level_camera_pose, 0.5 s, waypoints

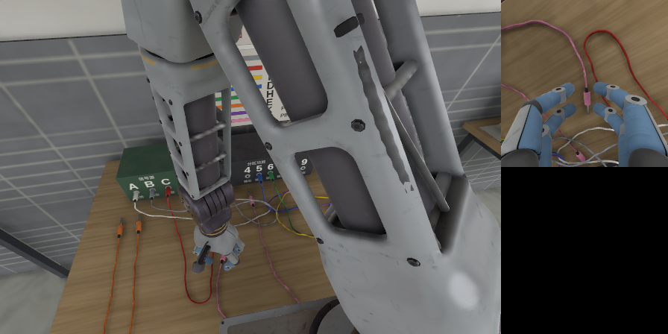R -76 576 232, 0 100 -2, -96 1 29, 28, tips 18 -22 147, 18 22 147, -18 22 147, -18 -22 147. Base. Head -10 47. Camera 637, 0 73 68, 100 0 0
R481644308500600498404501529028t500500500i500500500m500500500r500500500 B500500500 E500500

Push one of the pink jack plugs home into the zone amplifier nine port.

R481647308501600498404502528025t500503499i500499499m500499500r500502500
